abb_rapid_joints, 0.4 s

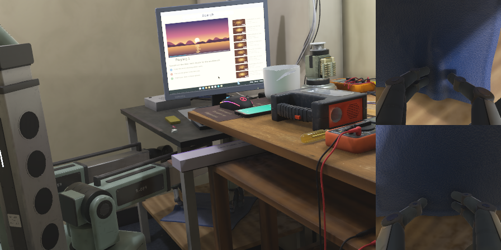R joints 23 87 263 0 -87 -17, 678 -435 248, 0 1 -100, 99 -10 0, 47, tips 0 -31 146, 12 33 147, -12 34 148. L joints -27 87 269 14 -78 26, 671 -209 251, 3 -28 -96, -100 -2 -3, 34, tips 0 26 145, 12 -24 146, -12 -26 146. Torso joints 17. Camera -969 -948 1033, 90 38 -23, 36 -93 -10
T_ROB_R: MoveAbsJ [23.0,87.2,262.8,0.3,-87.4,-17.0], vmax, fine, tool0;
T_ROB_R: g_MoveTo 46.9;
T_ROB_R: Set_thumb [0.0,-30.7,146.3];
T_ROB_R: Set_index [11.5,33.0,147.1];
T_ROB_R: Set_middle [-11.5,33.6,147.8];
T_ROB_L: MoveAbsJ [-26.9,86.6,268.6,13.8,-77.8,26.2], vmax, fine, tool0;
T_ROB_L: g_MoveTo 34.2;
T_ROB_L: Set_thumb [0.0,26.3,144.9];
T_ROB_L: Set_index [11.5,-24.5,146.4];
T_ROB_L: Set_middle [-11.5,-25.6,146.4];
Set_torso [17.4];

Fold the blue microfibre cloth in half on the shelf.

T_ROB_R: MoveAbsJ [22.7,88.2,229.5,-1.0,-88.5,-26.1], vmax, fine, tool0;
T_ROB_R: g_MoveTo 54.8;
T_ROB_R: Set_thumb [0.0,-36.1,146.0];
T_ROB_R: Set_index [11.5,36.2,146.6];
T_ROB_R: Set_middle [-11.5,36.3,146.8];
T_ROB_L: MoveAbsJ [-28.0,87.9,252.1,12.0,-81.6,18.0], vmax, fine, tool0;
T_ROB_L: g_MoveTo 54.1;
T_ROB_L: Set_thumb [0.0,36.7,145.0];
T_ROB_L: Set_index [11.5,-35.4,146.5];
T_ROB_L: Set_middle [-11.5,-35.1,146.5];
